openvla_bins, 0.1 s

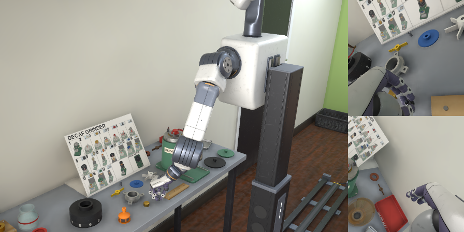R 185 -166 2045, -3 93 35, -99 -8 14, 96, tips 15 -12 123, 21 106 124, 4 106 125, -13 107 122, -28 104 102. L -67 369 1657, -3 94 35, 98 10 -18, 3, tips 16 -37 124, 24 -55 125, 7 -56 125, -10 -40 61, -21 -40 54. Base. Camera 961, 3 -93 -36

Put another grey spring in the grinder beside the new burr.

128 128 128 128 128 128 255 128 128 128 128 128 128 128 128 128 128 128 128 128 128 128 130 114 131 128 130 129 0 128 128 128 128 128 128 128 128 128 128 128 128 127 128 127 128 128 128
